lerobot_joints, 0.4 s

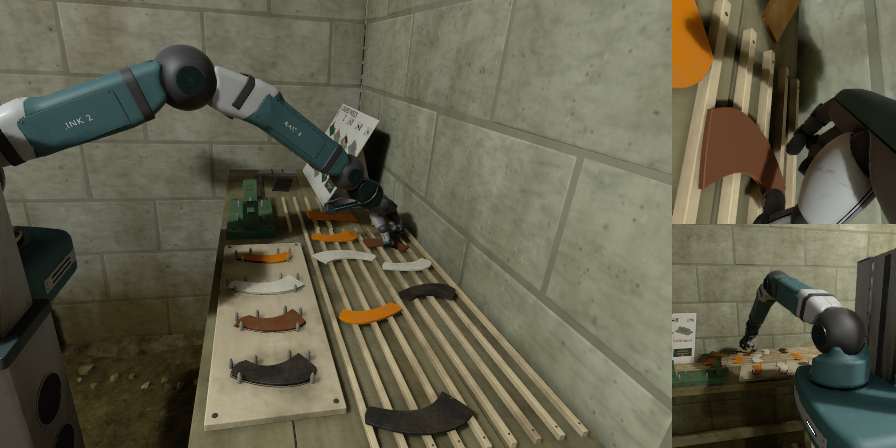R joints 73 61 65 7 -44, 275 -739 20, -31 -40 -86, 78 -63 1, 23, tips 16 20 106, 16 74 108, 7 43 72. Torso joints 566. Base. Camera -562 -393 425, 90 -21 -38, -20 -98 5
{"j1.pos": 72.9, "j2.pos": 60.5, "j3.pos": 65.5, "j4.pos": 6.9, "j5.pos": -44.1, "grip.pos": 24, "thumb_x.pos": 15.9, "thumb_y.pos": 20.2, "thumb_z.pos": 106.1, "index_x.pos": 16.4, "index_y.pos": 73.6, "index_z.pos": 107.9, "middle_x.pos": 6.6, "middle_y.pos": 43.3, "middle_z.pos": 71.7, "t1.pos": 566.2, "forward.pos": 0.0, "left.pos": 0.0, "turn_left.pos": 0.0}

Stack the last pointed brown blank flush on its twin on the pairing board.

{"j1.pos": 72.4, "j2.pos": 61.3, "j3.pos": 68.2, "j4.pos": 1.6, "j5.pos": -48.6, "grip.pos": 24, "thumb_x.pos": 15.6, "thumb_y.pos": 20.2, "thumb_z.pos": 105.9, "index_x.pos": 16.3, "index_y.pos": 73.2, "index_z.pos": 107.9, "middle_x.pos": 6.6, "middle_y.pos": 43.3, "middle_z.pos": 73.5, "t1.pos": 566.3, "forward.pos": 0.1, "left.pos": 0.0, "turn_left.pos": 0.0}
